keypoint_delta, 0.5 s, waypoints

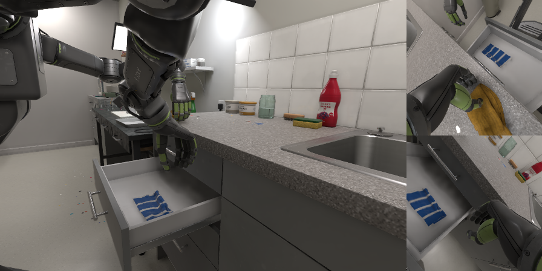R -77 199 517, 1 100 1, 59 -1 81, 24, tips 15 27 124, 21 66 125, 4 66 125, -12 67 121, -28 68 109. L -118 116 886, -12 95 30, -33 -33 89, 43, tips 15 -18 124, 21 -75 125, 4 -76 125, -13 -76 122, -27 -78 109. Base. Camera 1052, 0 22 97, 100 -2 0

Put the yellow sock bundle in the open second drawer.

R499500500503500504498500497t500500500i500501500m500500500r500500500l500500500 L499505500500498504503500496t500500500i500499501m500500500r500500500l500500500 B500500500
